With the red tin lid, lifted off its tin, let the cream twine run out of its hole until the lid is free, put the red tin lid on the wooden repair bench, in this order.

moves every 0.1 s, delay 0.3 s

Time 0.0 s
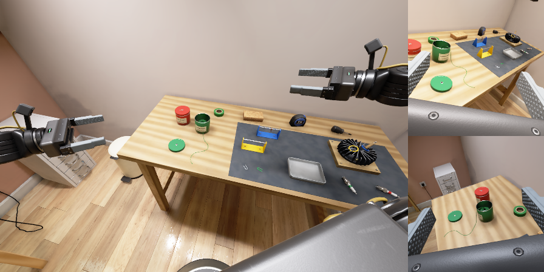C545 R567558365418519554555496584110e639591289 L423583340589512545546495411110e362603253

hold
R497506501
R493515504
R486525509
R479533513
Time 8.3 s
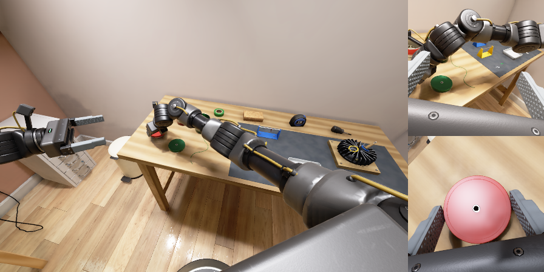C545 R438646401462581545577501564083e519594334 L423584340589512545546495411110e362603253

R500501500
hold
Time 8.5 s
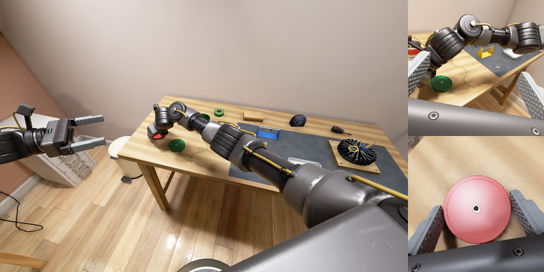C545 R438649401462581545577501564083e519595334 L423584340589512545546495411110e362603253

hold
R500501500500500500527
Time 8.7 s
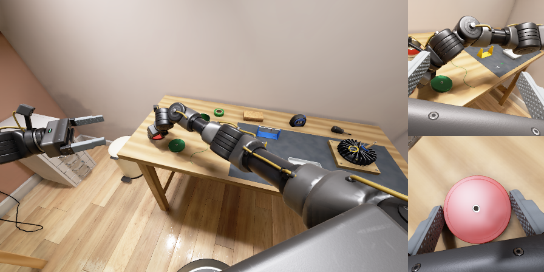C545 R438649401462581545577501564083e519595334 L423584340589512545546495411110e362603253

hold
hold
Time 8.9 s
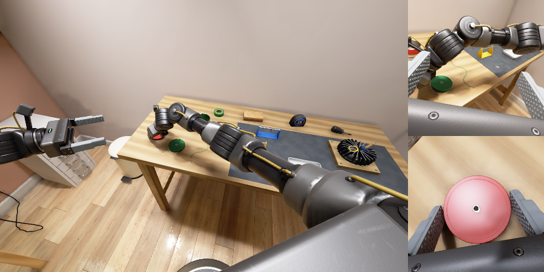C545 R438649401462581545577500564083e518595334 L423584340589512545546495411110e362603253

hold
R500498500
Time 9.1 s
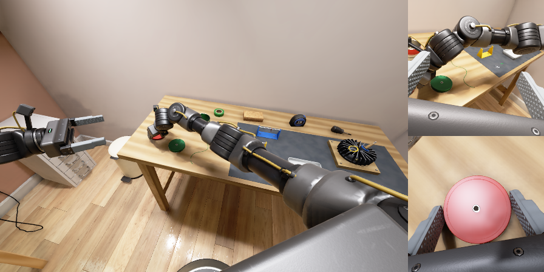C545 R438649401462581545577500564085e518595334 L423584340589512545546495411110e362603253

R500492500
R501484500
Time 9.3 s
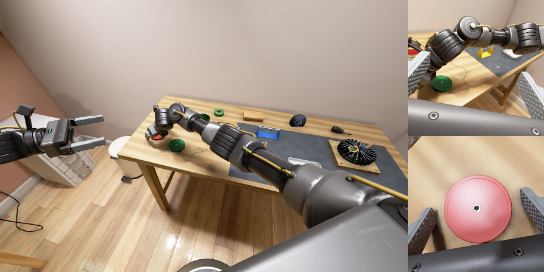C545 R438649401462581545577500564109e519595334 L423584340589512545546495411110e362603253

R502475498
R504467495
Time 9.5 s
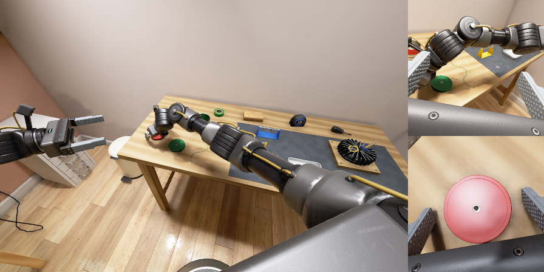C545 R438649401462581545577500564110e519595334 L423584340589512545546495411110e362603253

R508461490e508499505
R512459485e508502503
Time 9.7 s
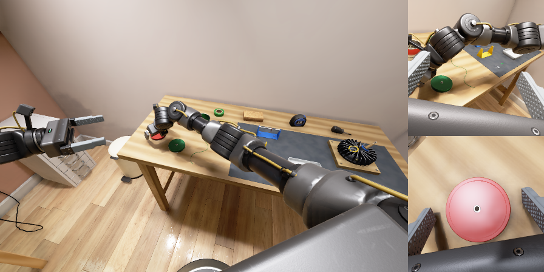C545 R438646401462581545577500564110e519594334 L423584340589512545546495411110e362603253

R516463482
R517469481
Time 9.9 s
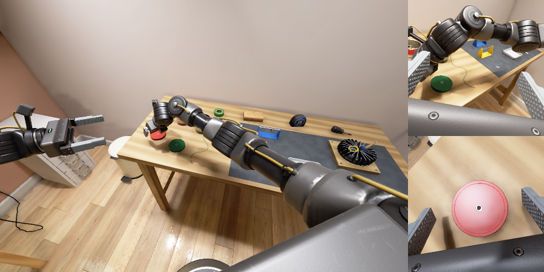C545 R438640400462581545577500564110e521593336 L423584340589512545546495411110e362603253

R515478483
R511485487
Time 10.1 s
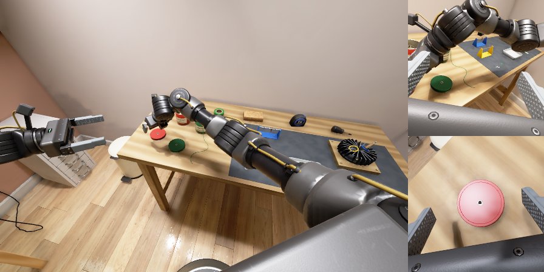C545 R441631397462581545577500564110e523593336 L423583340589512545546495411110e362603253

R507493493
R503498497
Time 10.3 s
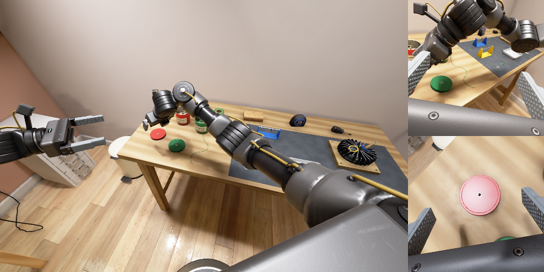C545 R444625393462580545577500564110e524595336 L423583340589512545546495411110e362603253

hold
hold
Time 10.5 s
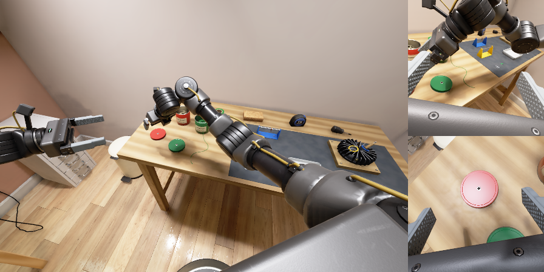C545 R447621391462580546577500564110e524595336 L423583340589512545546495411110e362603253

hold
hold
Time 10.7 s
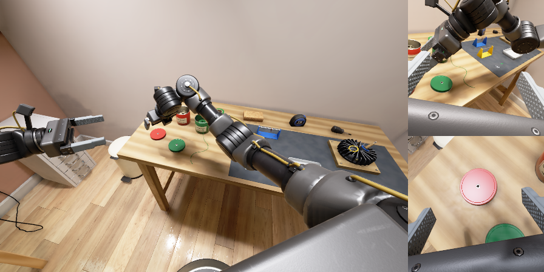C545 R447620390462581545577500564110e524595336 L423584340589512545546495411110e362603253

hold
hold
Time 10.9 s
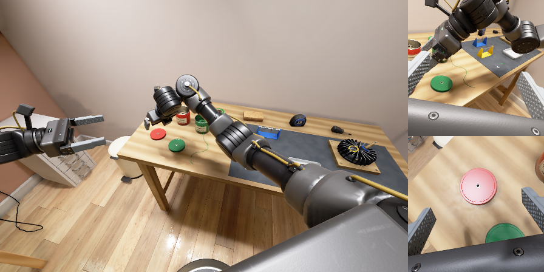C545 R447620390462581545577500564110e523595336 L423584340589512545546495411110e362603253

hold
hold
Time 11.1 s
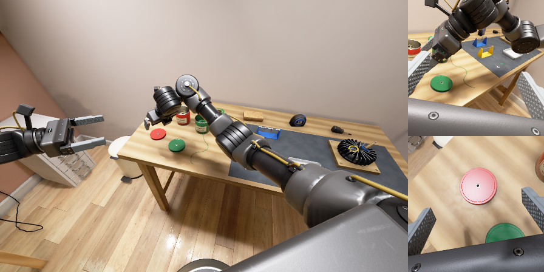C545 R447621390462581545577500564110e523595336 L423584340589512545546495411110e362603253

hold
hold
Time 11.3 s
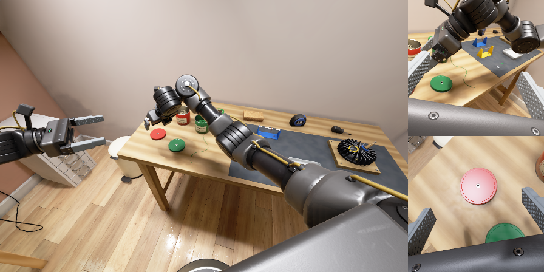C545 R447621390462581545577500564110e523595336 L423584340589512545546495411110e362603253

hold
